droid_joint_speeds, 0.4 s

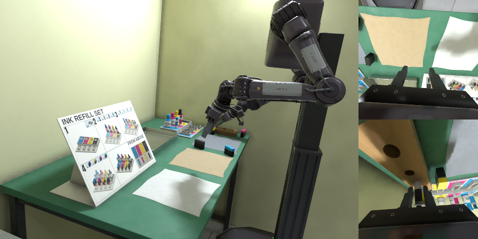R joints -34 16 0 95 8 -20 25, 374 -360 58, 67 -20 -71, 28 96 0, 25. L joints -38 14 10 126 -40 -62 39, 319 252 171, 34 -3 -94, 8 100 0, 55. Torso joints 945. Base. Camera 106 1344 499, 29 -93 -25, -94 -32 9

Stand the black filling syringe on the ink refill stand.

[0.00, 0.00, 0.00, -0.01, 0.00, 0.02, 0.01, 0.89, 0.00, 0.00, 0.00, 0.00, 0.00, 0.00, 0.00, 0.50, 0.000, 0.000, 0.000, 0.000]
